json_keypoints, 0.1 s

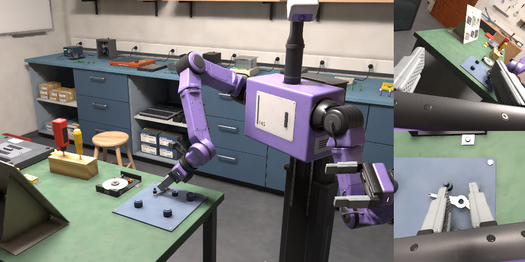R 509 -160 31, 46 -55 -70, -77 -64 0, 28. L 368 456 257, 78 -62 -7, -56 -75 36, 94. Base. Camera 1106 973 698, -52 -79 -34, -84 55 0
{"right": {"points": [454.8, -94.1, 115.1, 528.0, -144.1, 30.7, 491.0, -175.0, 30.7]}, "left": {"points": [274.0, 530.8, 265.5, 335.8, 413.8, 277.8, 399.6, 498.8, 236.5]}, "base": [0.0, 0.0, 0.000]}

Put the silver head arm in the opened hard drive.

{"right": {"points": [454.7, -94.5, 112.7, 527.9, -144.3, 28.2, 491.0, -175.3, 28.2]}, "left": {"points": [273.9, 530.7, 265.6, 335.7, 413.8, 277.8, 399.5, 498.7, 236.6]}}
